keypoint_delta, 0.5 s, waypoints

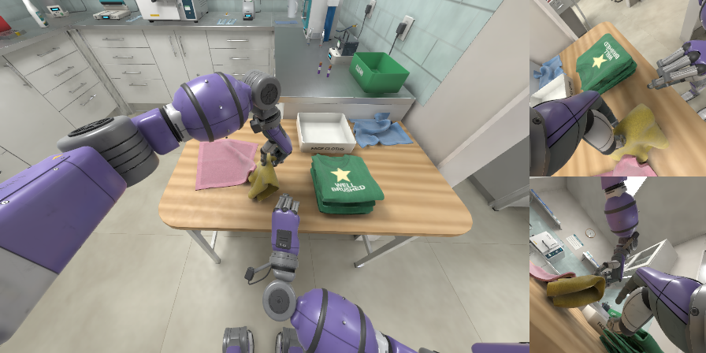R 62 439 249, 28 41 87, -8 -89 45, 16, tips 15 25 124, 15 69 125, 6 44 74, -10 40 66. L 10 402 368, -39 92 -2, -92 -39 -4, 0, tips 15 -35 123, 16 -56 124, 7 -45 63, -10 -43 56. Base. Head 0 52. Camera 1308, 0 78 62, 100 0 0

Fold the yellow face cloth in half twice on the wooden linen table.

R499499499501504499501496503t500500500i499499500m500500500r500500500 L457479500539516500533508500t500493498i501508497m500501501r500501501 B500500500
